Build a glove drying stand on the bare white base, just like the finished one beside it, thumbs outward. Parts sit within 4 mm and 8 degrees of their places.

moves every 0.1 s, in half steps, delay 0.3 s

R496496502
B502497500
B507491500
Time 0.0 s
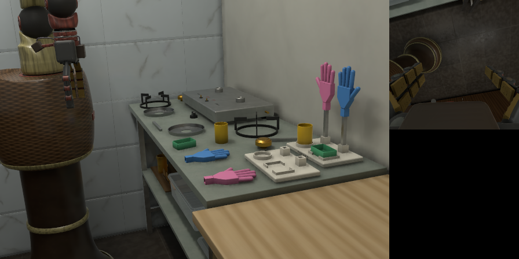C515 R410556550500600500513500401132e377411614

R500498500 B513482500
B520472500
B526463500
B531456500
B535450500
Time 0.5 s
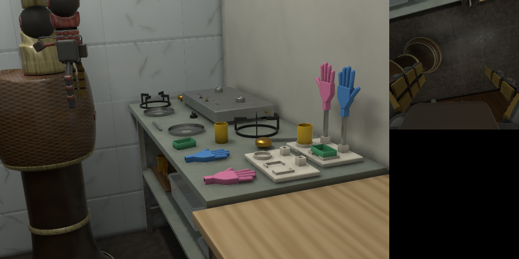C515 R415556544500600500513500401132e383412608

B539446500
B541443500
B541442500
B540443500
B538446500
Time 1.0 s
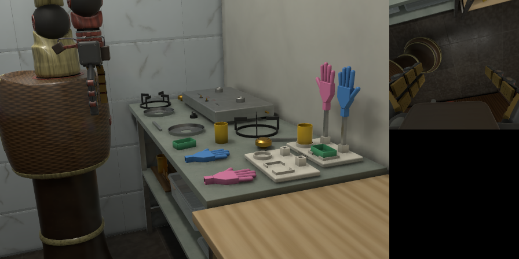C515 R437556520499600501513501401132e404412585

B535451500
B531457500
B526464500
B520472500
B514481500
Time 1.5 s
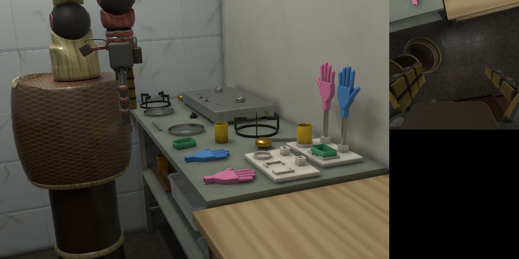C515 R459556496499600501513501401132e425411562

B507491500
hold
hold
hold
hold
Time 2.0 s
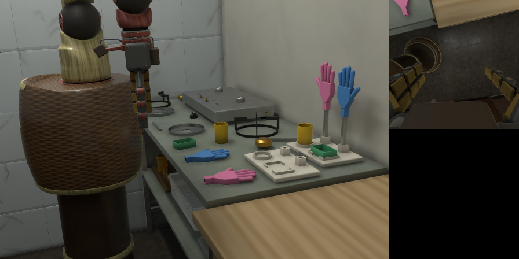C515 R467556489499600501513501401132e433411554

hold
hold
hold
hold
hold
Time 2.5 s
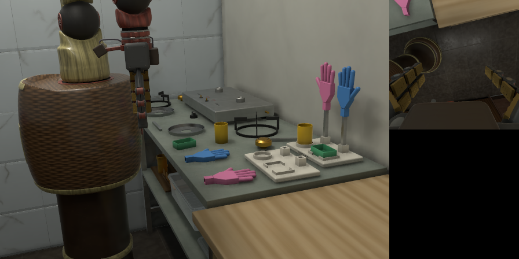C515 R467557489499600501513501401132e433412553

hold
R499504512496502504460
R502512526492506511460
R505524551486510516460
R509532569478512520500
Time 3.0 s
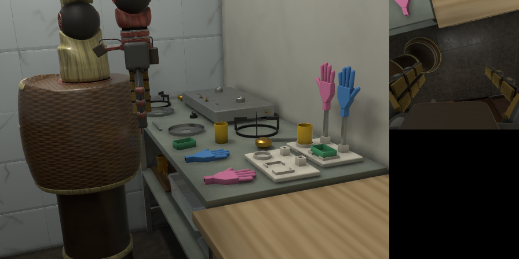C515 R466557490499600500513500401132e433411554

R511538586474508520500
R512542597473502518500
R509548609474494515460
R510552620477486511460
R509552627481478507460
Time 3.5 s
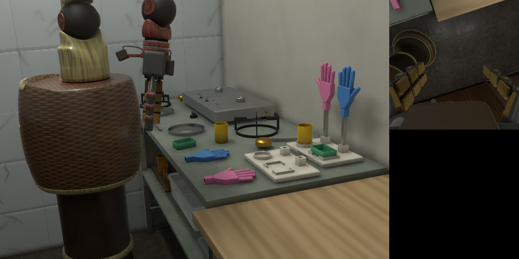C515 R469566507482597481507482402118e441413565

R508548630487472504460
R506546633493466504460
R504542634499462503460
R502540635505458502460
R502536635508454503460
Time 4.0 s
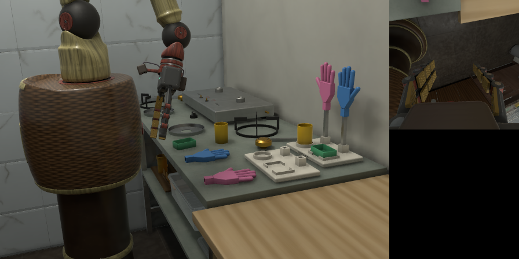C515 R473579539481590461529467410081e447421584

R498534637513452503466
R499530639515452504500
R497526640517452503500
R496522640520452504500
R491520640521452505500
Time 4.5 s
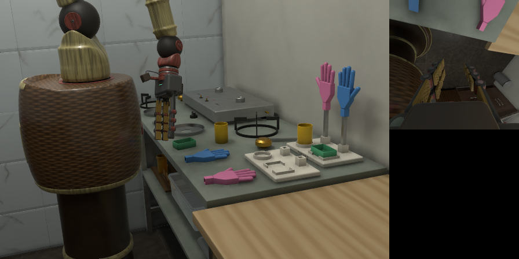C515 R473589574494592460564472428037e448425602

R489516641521452507500
R487512640521454507500
R487508640521454507500
R482506640521456507500
R480506641521458507500
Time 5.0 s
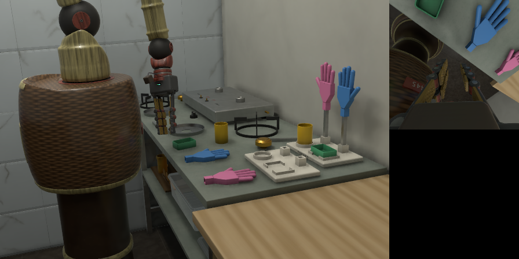C515 R471594611504596473589484458030e447425620

R479506642521462507500
R479506642520464508500
R479506642519464506500
R478508640519466506500
R476510632517468507500
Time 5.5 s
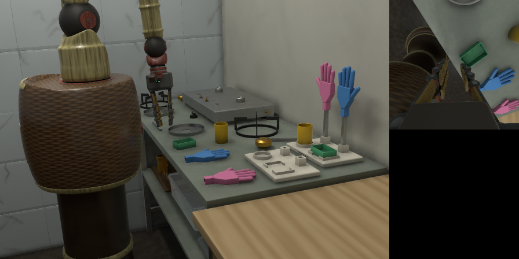C515 R466596647506599489599493491030e448425641

R476514623517472507500
R477522616516476505500
R475528613514478506500
R476530605514480506500
R479532597514482506500
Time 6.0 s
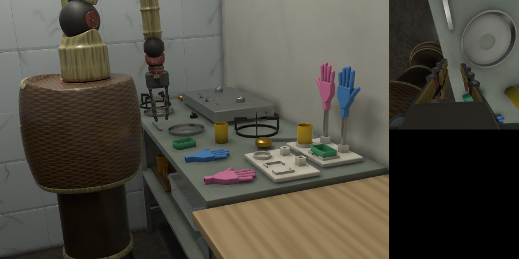C515 R460600680502600502598498518030e450427666

R483526575511488504500
R490514547508492503500
R494506525
hold
hold
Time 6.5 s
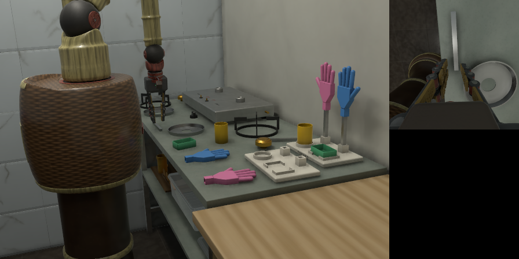C515 R455607702497599510595500531030e450434682

hold
hold
hold
hold
R496496493
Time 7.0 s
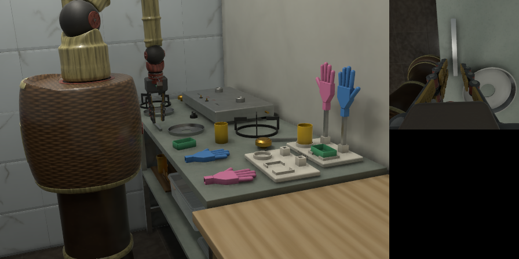C515 R455608703496599511595500531030e450435683

hold
hold
hold
R498500496500500500492
R499508494
R502518490
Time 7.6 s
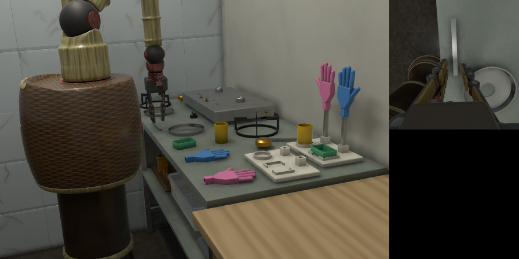C515 R455607703496599511595500531030e450435682

R502532490502500499500
R503538492
R501534493
R500522496
R496510497
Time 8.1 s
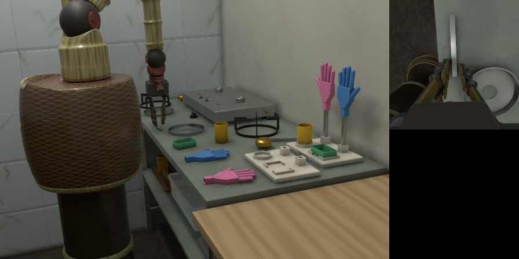C515 R456614702496599512595500531022e452440684

hold
hold
hold
R498500496501500502478
hold
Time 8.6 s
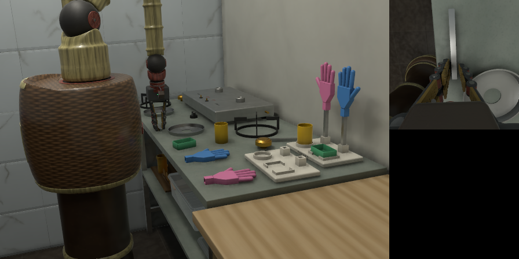C515 R456617701496599512595500531022e453443685

hold
hold
hold
hold
hold
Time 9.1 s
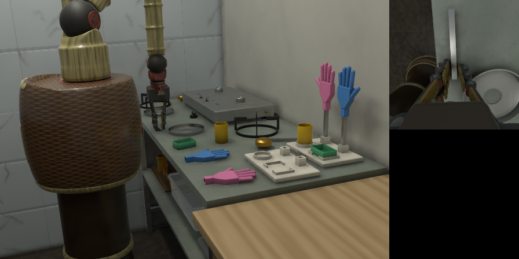C515 R456617701495599511595501531014e454444685

R499496498
R499484498
R502466495501500497500
R518438482499504494500
R537420462498508492500
